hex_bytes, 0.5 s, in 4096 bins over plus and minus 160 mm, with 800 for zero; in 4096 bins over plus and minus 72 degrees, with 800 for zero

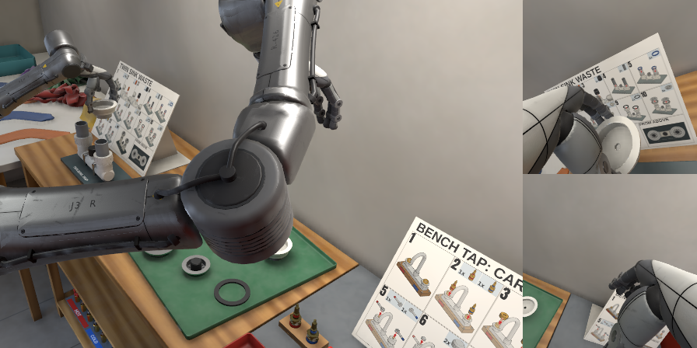R 79 353 770, 0 100 0, 89 0 47, 104, tips 9 -10 133, 25 112 135, 7 113 135, -11 113 131. L -472 600 1393, 1 100 1, -43 1 -90, 80, tips 11 -2 134, 26 -98 135, 7 -99 135, -11 -47 60. Base. Camera 843, 3 51 86, 100 -5 0

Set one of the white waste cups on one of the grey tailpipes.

8008008008008008000008008008008008008008008008008008008003AC8029027FF8026745E67FF7F47FC800800800800800800800800800800800800
